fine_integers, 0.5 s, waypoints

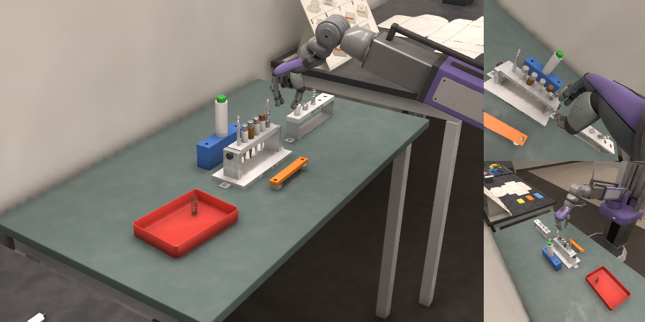R 728 152 167, 0 0 -100, 99 11 0, 25, tips 15 27 122, 24 68 123, 7 67 122, -8 32 79, -18 32 70. Base. Camera -222 1408 824, 58 -67 -47, -75 -66 0
72841,15159,16661,-20924,-23424,-19,2504,1498,2749,12181,2360,6769,12268,660,6738,12249,-843,3172,7852,-1786,3199,7023,0,0,0

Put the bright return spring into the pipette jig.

78969,-4437,16581,-20967,-23422,35,2466,1441,2817,12196,2355,6844,12258,657,6752,12251,-837,3131,7717,-1758,3231,7033,5,-5,-1
